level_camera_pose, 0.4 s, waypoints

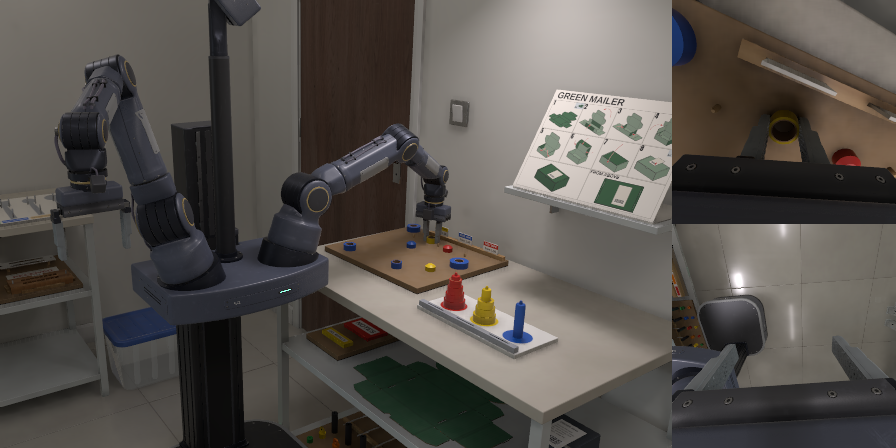R -456 427 1208, 0 100 0, -81 0 -59, 110. L 336 720 2168, 0 100 0, 81 0 -58, 32. Base. Camera 754, 0 30 96, 100 -1 0
R386607552500600500419500441110 L584680792500600500581500442032 B500500500

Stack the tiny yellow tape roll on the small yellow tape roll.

L585670784500600500581500441022
